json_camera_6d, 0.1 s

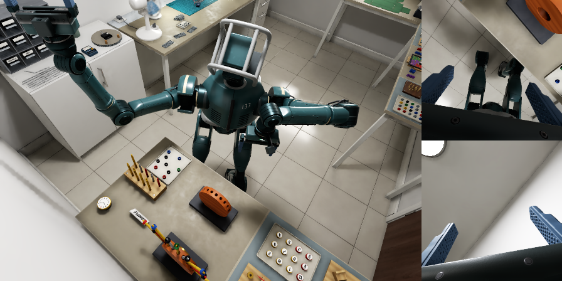R -379 -344 471, 4 -61 -79, -100 2 -7, 110. L 174 40 899, -7 58 81, -99 -13 1, 110. Base. Camera 1036, 7 -58 -81
{"right": {"position": [-0.379, -0.344, 0.471], "rotation": [-0.055, -0.793, 0.606, -0.998, 0.019, -0.065], "gripper": 0.110}, "left": {"position": [0.174, 0.040, 0.899], "rotation": [-0.113, 0.804, -0.584, -0.991, -0.131, 0.011], "gripper": 0.110}, "base": [0.000, 0.000, 0.000]}

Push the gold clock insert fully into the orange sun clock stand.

{"right": {"position": [-0.310, -0.325, 0.508], "rotation": [0.124, -0.693, 0.710, -0.929, -0.332, -0.162], "gripper": 0.110}, "left": {"position": [0.174, 0.040, 0.899], "rotation": [-0.113, 0.804, -0.584, -0.991, -0.131, 0.011], "gripper": 0.110}, "base": [0.000, 0.000, 0.000]}
